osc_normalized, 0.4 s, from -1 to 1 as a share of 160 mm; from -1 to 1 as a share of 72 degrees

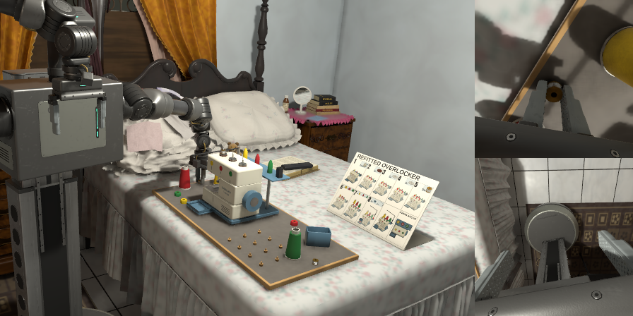R 371 -109 1223, 0 0 -100, 0 -100 0, 110. L -132 782 720, 0 -1 -100, 99 14 0, 19. Base. Camera 1430 -672 1529, -64 70 -30, 72 69 7

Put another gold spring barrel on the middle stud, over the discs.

[0.000, 0.000, 0.000, 0.000, 0.000, 0.000, -1.00, 0.000, 0.003, 0.446, 0.000, 0.000, -0.028, 1.00, 0.000, 0.000, 0.000]
